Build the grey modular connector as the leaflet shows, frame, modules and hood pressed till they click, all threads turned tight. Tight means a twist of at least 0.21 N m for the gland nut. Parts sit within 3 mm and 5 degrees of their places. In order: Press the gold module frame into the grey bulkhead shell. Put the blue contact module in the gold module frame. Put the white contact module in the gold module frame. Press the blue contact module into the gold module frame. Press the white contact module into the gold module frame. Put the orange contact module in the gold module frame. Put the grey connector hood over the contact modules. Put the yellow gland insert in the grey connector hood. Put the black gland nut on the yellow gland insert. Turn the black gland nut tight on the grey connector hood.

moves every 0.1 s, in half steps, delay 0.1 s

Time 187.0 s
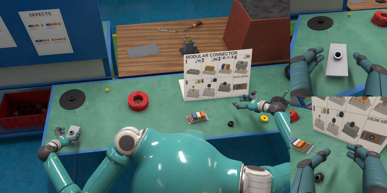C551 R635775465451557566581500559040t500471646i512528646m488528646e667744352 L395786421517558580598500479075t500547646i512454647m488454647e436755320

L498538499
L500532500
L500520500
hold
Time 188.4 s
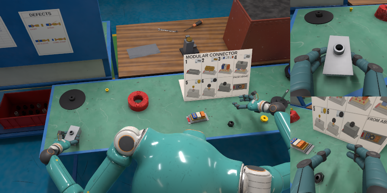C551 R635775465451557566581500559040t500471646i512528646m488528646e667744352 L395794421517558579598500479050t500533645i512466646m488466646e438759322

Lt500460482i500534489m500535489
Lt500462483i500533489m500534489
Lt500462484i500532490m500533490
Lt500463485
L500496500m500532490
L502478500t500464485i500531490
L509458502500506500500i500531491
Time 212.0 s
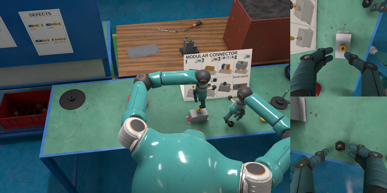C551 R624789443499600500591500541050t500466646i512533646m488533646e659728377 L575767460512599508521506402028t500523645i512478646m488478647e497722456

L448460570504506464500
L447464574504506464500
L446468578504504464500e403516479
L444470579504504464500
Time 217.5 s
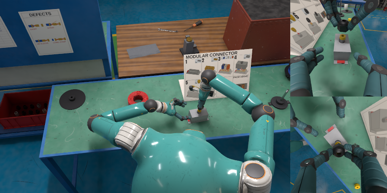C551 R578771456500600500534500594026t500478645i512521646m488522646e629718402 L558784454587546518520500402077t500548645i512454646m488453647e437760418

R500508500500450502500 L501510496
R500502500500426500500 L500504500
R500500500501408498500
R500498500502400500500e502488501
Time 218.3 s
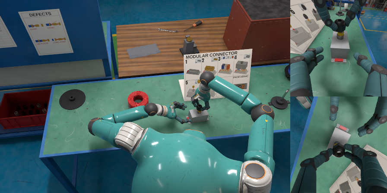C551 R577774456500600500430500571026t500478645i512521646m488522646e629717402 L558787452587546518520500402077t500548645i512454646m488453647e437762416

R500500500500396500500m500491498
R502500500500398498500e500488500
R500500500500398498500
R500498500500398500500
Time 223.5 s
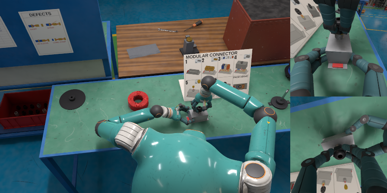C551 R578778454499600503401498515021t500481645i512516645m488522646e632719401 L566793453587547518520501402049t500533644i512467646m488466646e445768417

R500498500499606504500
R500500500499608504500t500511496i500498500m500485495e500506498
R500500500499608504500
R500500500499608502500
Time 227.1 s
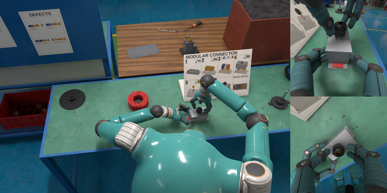C551 R578779455500600500590500457042t500470645i512529647m488529647e627731400 L566793453587546518520501402049t500533645i512467646m488467646e445768417

R500500500500406500500
R500500500500396500500
R500500500500392500500e507482503
R500500500500392500500
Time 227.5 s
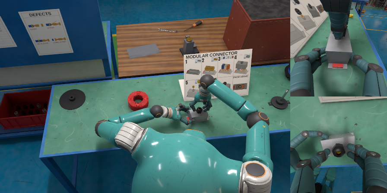C551 R578779455500600500598500520042t500470645i512529647m488529647e628729401 L566793453587547518520501402049t500533645i512467646m488467646e445768417

R500500500500392500500
R500500500500394500500
R500500500500394500500
R500500500500394500500e504484501
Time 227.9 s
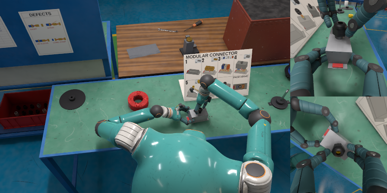C551 R578779455500600500553500585042t500470645i512529647m488529647e629726401 L566793453587547518520501402049t500533645i512467646m488467646e445768417

R500500500500392500500
R500500500500394500500
R500500500500392500500
R500500500500392500500
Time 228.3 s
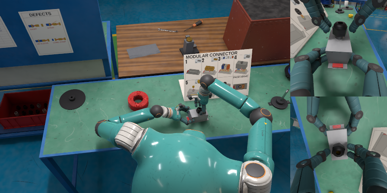C551 R578779456500600500476500597042t500470645i512529647m488529647e629723401 L566793453587547518520501402049t500533645i512467646m488467646e445768417

R500500498500392500500
R500500498500394500500e502486501
R500500500500394500500
R500498502500392500500
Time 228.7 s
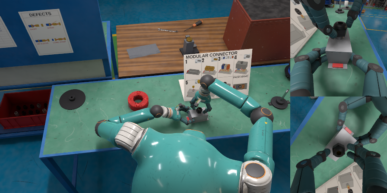C551 R578779455500600500414500551042t500470645i512529647m488529647e630721402 L566793453587547518520501402049t500533645i512467646m488467646e445768417

R500500500500392500500
R500500500500394500500
R500500500500394500500
R500500500500394500500e500488502
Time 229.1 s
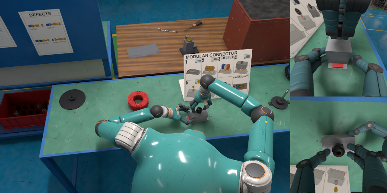C551 R578779455500600500404500473042t500470645i512529647m488529647e630720402 L566793453587547518520501402049t500533645i512467646m488467646e445768417

R500500500502392500500
R500500500502392500500
R500500500500398500500t500504500i500496500m500495500
R500500500500424500500t500510500i500495500
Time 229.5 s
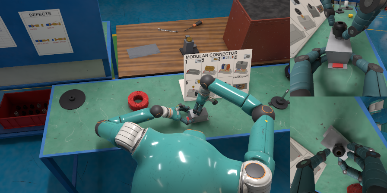C551 R578779455500600500452500412042t500470645i512529647m488529647e630718402 L566793453587547518520501402049t500533645i512467646m488466646e445768417

R500500500500454500500t500504500i500495500m500495500
R500500500500478500500t500504500i500495500m500495500
Rt500499500i500495500m500495500
R500500498500502500500t500503499i500498499m500498499
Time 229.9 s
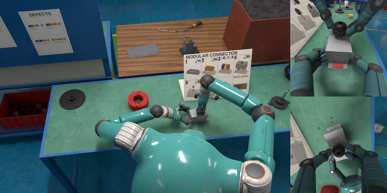C551 R578779456500600500490500400030t500476645i512523647m488524647e630718402 L566793453587547518520501402049t500533645i512467646m488467646e445768417

R500500500500508500500t500508497i500495498m500494498
R500500500500526500500t500514495i500492497m500491497
R500500500500548500500t500515495i500491497m500489497e498496500
R500500500500574500500i500490497
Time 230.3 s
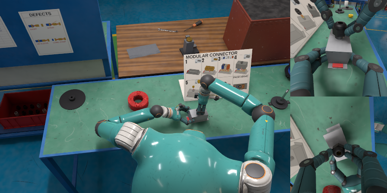C551 R578779455500600500482500402026t500478645i512521646m488522646e630718402 L566793453587547518520501402049t500533645i512467646m488467646e445768417

R500500500500594500500
R498500500500604500500m500489496
R498500500500606500500 Li500526492
R500500500500606500500e500502500
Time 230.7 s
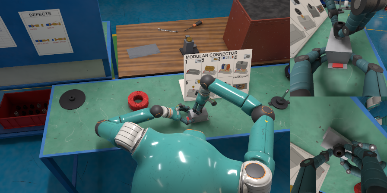C551 R578779455500600500426500433026t500479645i512521646m488522646e630719402 L566793453587547518520501402049t500533644i512467646m488466646e445768417

R500500500500606500500
R500500500500606500500
R500500500500606500500
R500500502500606500500
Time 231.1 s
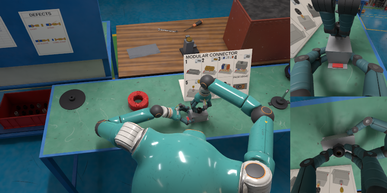C551 R578779455500600500400500505025t500479645i512521646m488522646e630720402 L566793453587547518520501402049t500533644i512467646m488466646e445768417

R500500502500606500500
R500500502500606500500e500502500
R500500502500606500500
R500500502500606500500
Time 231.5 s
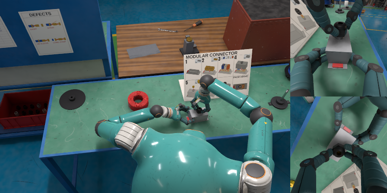C551 R578780455500600499433501575025t500479645i512521646m488522646e629722402 L566793453587547518520501402049t500533644i512467646m488466646e445768417

R500500502502606500500
R502500501502606500500
R502500501500606500500
R502500501500606500500e500506498
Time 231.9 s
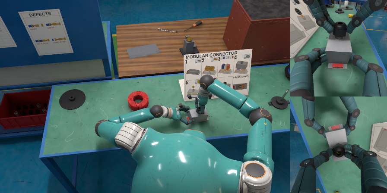C551 R578780455500600500506500600025t500479645i512521646m488522646e629724401 L566793453587547518520501402049t500533645i512467646m488466646e445768417

R502500501500606500500
R502500501500606500500
R502500500500606500500
R502500500500606500500
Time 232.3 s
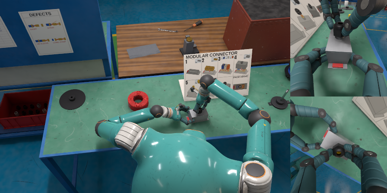C551 R578780455500600499575500566025t500479645i512521646m488522646e628726401 L566793453587546518520501402049t500533645i512467646m488467646e445768417

R502500500500606500500e498510499
R500500500500606500500
R500500500500600500500
R500500500500564500500
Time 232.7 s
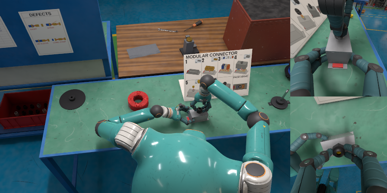C551 R578780455500600500600500493025t500479645i512521646m488522646e628729401 L566793453587547518520501402049t500533645i512467646m488467646e445768417

hold
hold
hold
R500500500500514500500
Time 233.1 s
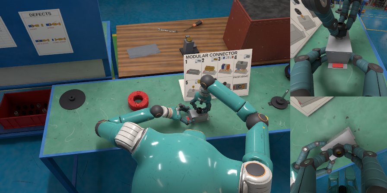C551 R578780455500600500594500465025t500479645i512521646m488522646e627731400 L566793453587547518520501402049t500533645i512467646m488467646e445768417

R500500500500526500500t500511497i500493498m500492498
R500500500500520500500t500504499i500498499m500497499
Rt500499500i500501500m500501500
Rt500498500i500502500m500502500
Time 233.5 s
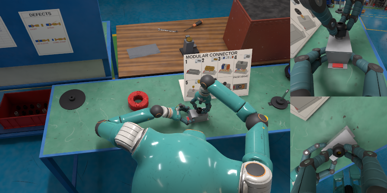C551 R578780455500600500589500455026t500478645i512521646m488522646e627731400 L566793453587547518520501402049t500533645i512467646m488467646e445768417

Rt500497500i500503500m500503500
Rt500496500i500504500m500504500
Rt500495500i500505500m500504500
Rt500496500m500503500
R500498500500494500500t500497500m500502500
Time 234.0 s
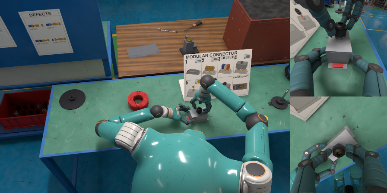C551 R578780455500600500589500453036t500473645i512526646m488527646e627732400 L566793453587547518520501402049t500533645i512467646m488467646e445768417

R500498500500472500500
R500500500500446500500i500501500
R500500500500418498500e507482503
R500500500500400498500
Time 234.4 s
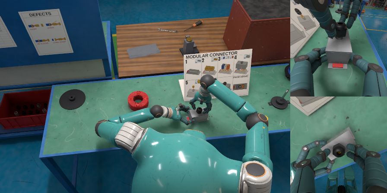C551 R578780455500600500596500473041t500470645i512528646m488528646e627731400 L566793453587547518520501402049t500533645i512467646m488467646e445768417

R500500500500392500500
R500500498500390502500
R500500498500390500500
R500500500500390500500e504482501
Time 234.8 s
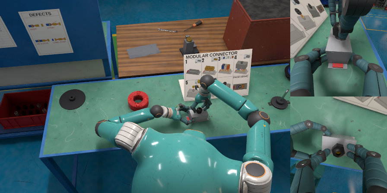C551 R578780455500600500587500549041t500470645i512529646m488528646e628727401 L566793453587547518520501402049t500533645i512467646m488467646e445768417

R500500500500390500500
R500500500500392500500
R500500500500390500500
R500498500500390500500
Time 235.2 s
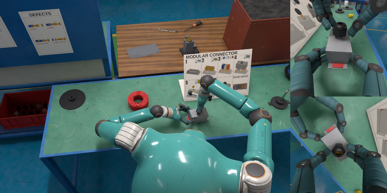C551 R578780455500600500524500597041t500470645i512529646m488528646e629724401 L566793453587547518520501402049t500533645i512467646m488467646e445768417

R500500500500390500500e502484501
R498500500500390500500
R500500500500390500500
R500500500500390500500
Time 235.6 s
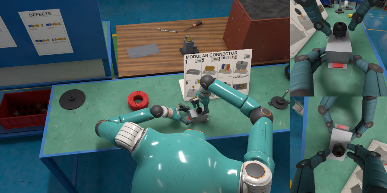C551 R578780455500600500445500584041t500470645i512529646m488528646e629722401 L566793453587547518520501402049t500533645i512467646m488467646e445768417

R500500500500390500500
R500500500500390500500
R500500500500390500500e502488501
R500500500500390500500
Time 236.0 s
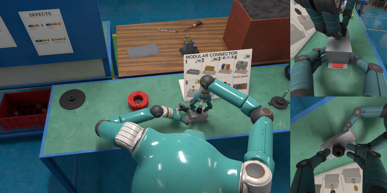C551 R578780455500600500401500516041t500470645i512529646m488528646e630721402 L566793453587547518520501402049t500533645i512467646m488467646e445768417

R500500500500390500500
R500500500500390500500
R500500500502390500500
R500500500502392500500e500488500
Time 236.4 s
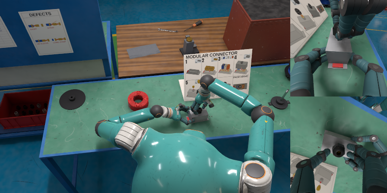C551 R578780455500600499421499439041t500470645i512529646m488528646e630719402 L566793453587547518520501402049t500533645i512467646m488467646e445768417

R500498500500390500500
R500498500500398500500t500505500i500495500m500495500
R500502498500428500500t500502500i500500501m500499500
R500502500500460500500t500505499i500497500m500496499
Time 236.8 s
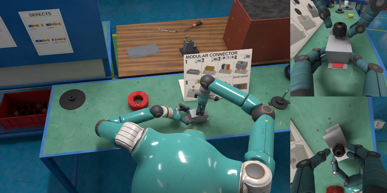C551 R578780455500600500489500401039t500471645i512528646m488528646e630717402 L566793453587547518520501402049t500533645i512467646m488467646e445768417

R500500500500484500500t500504500i500496500m500496500
Ri500495500
Rt500503501i500496500m500497501
R500500500500508500500t500499500i500496500m500496500
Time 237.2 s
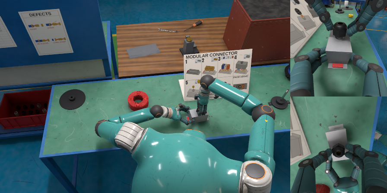C551 R578780455500600500507500400030t500476645i512524646m488523646e630717402 L566793453587547518520501402049t500533645i512467646m488467646e445768417

R500500500500530500500t500503499i500498499m500497499
R500500500500554500500t500509497i500494498m500494498
R498500500500578500500t500515495i500491497m500490497
R500500500500594500500t500511496i500494498m500493498e499500502
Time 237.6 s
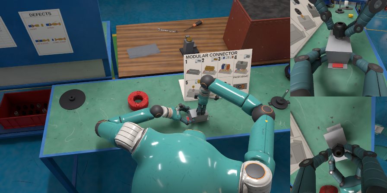C551 R578780455500600500485500401027t500477645i512521646m488521646e630718402 L566793453587547518520501402049t500533645i512467646m488467646e445768417

R500500500500600500500t500510497
R500500498500602500500
R500500498500602500500
R500500500500600500500
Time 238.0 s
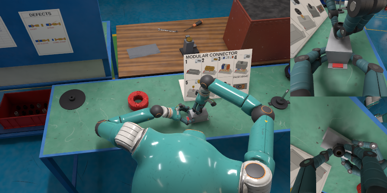C551 R578780456500600500423500436025t500478645i512521646m488520646e630719402 L566793453587547518520501402049t500533645i512467646m488467646e445768417

R500500500500600500500e500502500
R500500500500602500500
R500500500500602500500
R498500500500602500500
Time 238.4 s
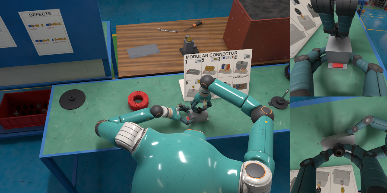C551 R578780455500600500400500506025t500478645i512521646m488520646e630720402 L566793453587547518520501402049t500533645i512467646m488467646e445768417

R498500500500602500500
R500500500500602502500i500493499e500504500
R500500500500602502500t500510497
R500500500500602500500i500494499
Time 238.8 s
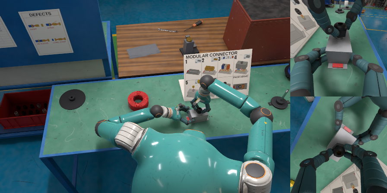C551 R578780455500600500432500574025t500478645i512521646m488520646e630722401 L566793453587547518520501402049t500533645i512467646m488467646e445768417

R500500502500602500500
R500500502500602500500
R500500500500602500500t500511497i500493498e498506500
R500500502500602500500t500512496i500491498m500492498
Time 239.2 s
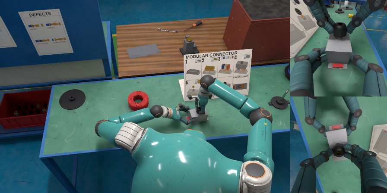C551 R578780455500600500502500600025t500478645i512520646m488520646e629724401 L566793453587547518520501402049t500533645i512467646m488467646e445768417

R500500502500602500500t500514495i500490497m500491497
R500500502500602500500
R500500502500602500500
R502500501500602500500e498508499
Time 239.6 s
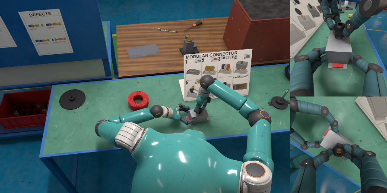C551 R578780455500600500570500571024t500478645i512520646m488519646e629726401 L566793453587547518520501402049t500533645i512467646m488467646e445768417

R502500501500602500500
R502500501500602500500
R500500500500602500500
R502500500500590500500
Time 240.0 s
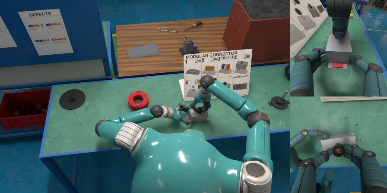C551 R578780455500600500600500504024t500478645i512520646m488519646e628729401 L566793453587547518520501402049t500533645i512467646m488467646e445768417

R502500501500550500500i500491497m500493498
R502500501500516500500t500510497i500494498m500495499
Rt500512496i500493498m500494499
Rt500513495i500491497m500492498
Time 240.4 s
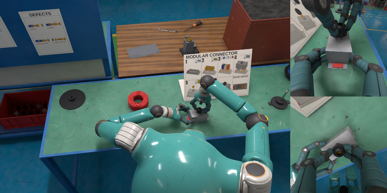C551 R578780455500600500593500462024t500478645i512520646m488520646e627731400 L566793453587546518520501402049t500533645i512467646m488467646e445768417

R502500500500504498500t500515495
R502500500500516500500m500492497
R502500501500522500500t500510497i500494498m500495498e502496501 Lt500470491i500527491m500525494
R502500501500516500500t500502500i500498500m500499500
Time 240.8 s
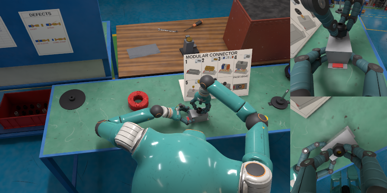C551 R578780455500600500591500460024t500478645i512520646m488519646e627731400 L566793453587546518520501402049t500533645i512467646m488467646e445768417

Rt500499500i500501500m500501500
Rt500497500i500502500m500502500
Rt500497500i500503500m500503500
Rt500495500i500506500m500506500 Lt500471491i500525492m500524494
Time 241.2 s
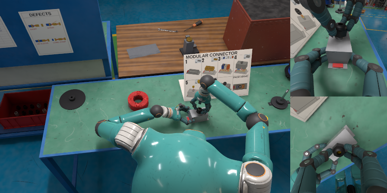C551 R578780455500600500587500451028t500476646i512522646m488521646e627731400 L566793453587547518520501402049t500534645i512467646m488467646e445768417

Rt500494500i500506500m500508500
Rt500496500m500506500
R500500498500498500500m500503500
R500500498500480500500
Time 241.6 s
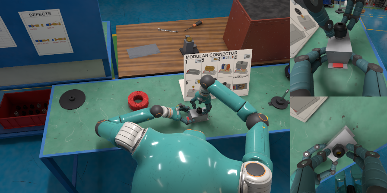C551 R578780456500600500587500451041t500470646i512528646m488528646e627731400 L566793453587547518520501402050t500534645i512467646m488467646e445768417

R500500500500456500500i500501500
R500498500500428500500
R500498500500406500500 Lt500472492m500523495
R500500500500396500500
